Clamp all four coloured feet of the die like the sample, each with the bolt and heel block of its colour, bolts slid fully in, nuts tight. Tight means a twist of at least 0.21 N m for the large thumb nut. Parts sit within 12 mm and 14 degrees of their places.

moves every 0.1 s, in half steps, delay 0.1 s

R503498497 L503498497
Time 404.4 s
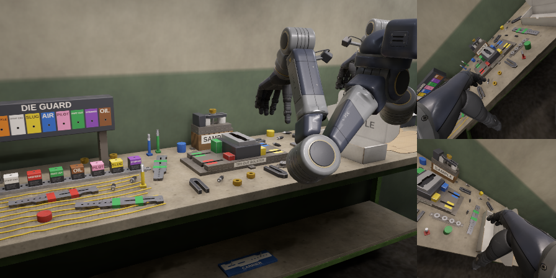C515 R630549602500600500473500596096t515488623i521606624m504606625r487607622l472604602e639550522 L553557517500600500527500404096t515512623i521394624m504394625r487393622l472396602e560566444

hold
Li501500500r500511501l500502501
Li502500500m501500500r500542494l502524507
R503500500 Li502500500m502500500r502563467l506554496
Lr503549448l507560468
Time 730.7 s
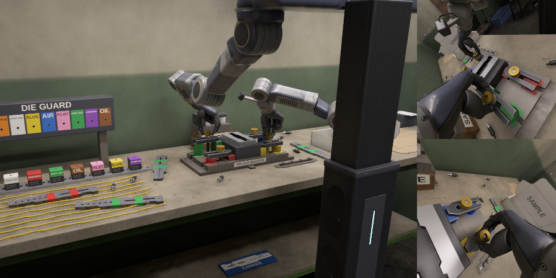C515 R563603630500600500554500584024t516527624i524566626m507566625r490543556l478542551e622571586 L501598627500600500400500492024t515473624i524435625m506433625r490457556l478458551e503547559

R503498499500460500500t500497500i500503500m500503500 L504498497500460500500t500503500i500497500m500497500
R504500497500422500500t500497500i500504500m500504500 L502498496500422500500t500503500i500496500m500496500
R505500496500408500500t500495500i500505500m500506500r500498504l500498503e559522423 L503498495500406500500t500505500i500494500m500495500r500502504l500502503
R503498495500406500500m500504500 L503498495500404500500l500501503
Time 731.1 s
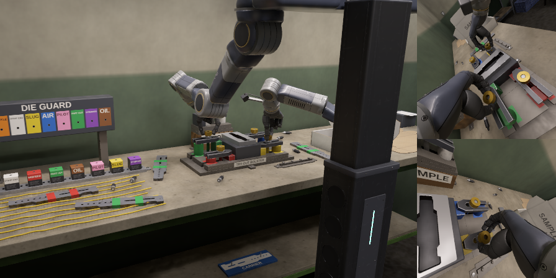C515 R563603631500600499527501596031t515524625i524570626m507569625r490543556l478542551e628573580 L501598627500600500407500464030t515476624i524432625m506430625r490457556l478458551e505555552

R502500496500406500500t500498500r500498507l501498506 L502498496499406502500r500502507l501502505
R500500500502408501500r500500504l501500504 L501500498499408502500t500501500r500500504l501501503
R499500502502410501500r500500504l501500502 L502500501500408500500r500500504l500500503
R502500501502408501500l500500502 L502500501500406500500r500500502l500500503
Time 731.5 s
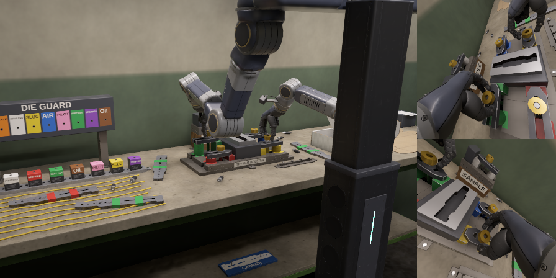C515 R563603630501600499452501588038t515520625i524573626m507573625r490541563l479540557e633576561 L501598626500600499461500408038t515480624i524427625m506426625r490459562l478460556e516568538

R503498499502404501500r500500502 L503498499500402500500r500500502l500500502
R503498499500400500500r500500502l500500502e533492574 L503498499502400501500r500500502
R503500499500398500500 L504498500502398501500l501500501e543506500
R504502500500396500500r500499501 L504500500500396500500r500501501
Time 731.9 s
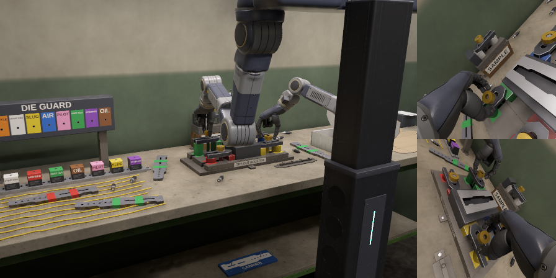C515 R563603631501600500406500534038t515520625i524573626m507573625r490541565l478540559e636576567 L501598626500600500532500405038t515480624i524427625m506426625r490459565l478460558e525573530

R503500499498396499500l501499501 L503500499497396501500
R501498498498396499500 L500498500497394501500l500501501
R499498497498394499500 L500498500500390500500
R499498497500392500500 L501500498500390500500
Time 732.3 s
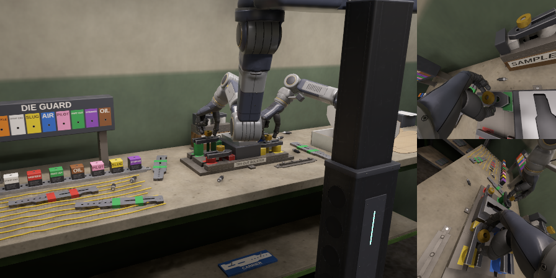C515 R564603631501600500409501458038t515520625i524573626m507573625r490540566l479539560e642567592 L502598627500600501590500456038t515480624i524427625m506426625r490460566l479461560e531571537

R499498497499392502500 L501500498497390501500
R499498497499392502500e437432585 L502498496497390501500
R499498497500394500500 L502496496498392499500
R499498497500426500500 L502496496500424500500
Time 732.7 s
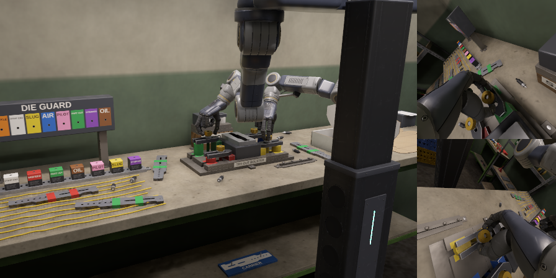C515 R563603631500600500468500405038t515520625i524573626m507573625r490540566l479539560e632554612 L502598627500600500593500536038t515480624i524427625m506426625r490460566l479461560e535560556

R497498496500468500500 L500496496500468500500
L501498494500492500500
hold
hold
